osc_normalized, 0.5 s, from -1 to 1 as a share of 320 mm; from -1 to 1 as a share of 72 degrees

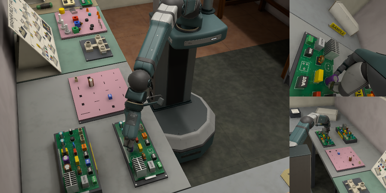R 647 -492 45, -5 -10 -99, 85 -53 1, 7, tips 15 31 124, 15 61 125, 7 45 63. Base. Camera 1323 -670 909, -70 24 -67, 33 94 0

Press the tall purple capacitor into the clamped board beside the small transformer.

[-0.007, 0.003, -0.054, 0.000, 0.000, 0.000, 1.00, 0.009, 0.060, -0.028, 0.011, -0.055, -0.031, 0.000, 0.001, 0.000, 0.000, 0.000, 0.000]
